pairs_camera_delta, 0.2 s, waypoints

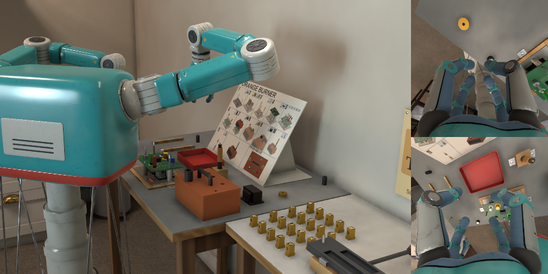R -15 -137 1717, -1 87 49, -68 35 -64, 62, tips 0 -42 123, 32 0 123, 0 33 123, -34 0 124. L -323 -52 1853, 0 96 30, 92 -11 37, 25, tips 0 19 123, 20 0 123, 0 -19 123, -19 0 123. Base. Camera 638, 0 -95 -30

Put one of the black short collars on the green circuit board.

R: position x=+51 y=-16 z=-12 rotation rx=+1.9 ry=+14.5 rz=+3.9 grip=-17 thumb thumb_x=+0 thumb_y=+12 thumb_z=+0 index index_x=-5 index_y=+0 index_z=+0 middle middle_x=+0 middle_y=-7 middle_z=+0 ring ring_x=+9 ring_y=+0 ring_z=+0 | L: position x=+0 y=+0 z=+0 grip=+1 thumb thumb_x=+0 thumb_y=+0 thumb_z=+0 index index_x=+0 index_y=+0 index_z=+0 middle middle_x=+0 middle_y=+0 middle_z=+0 ring ring_x=+1 ring_y=+0 ring_z=+0 | base forward=+0 left=+0 turn_left=+0.0
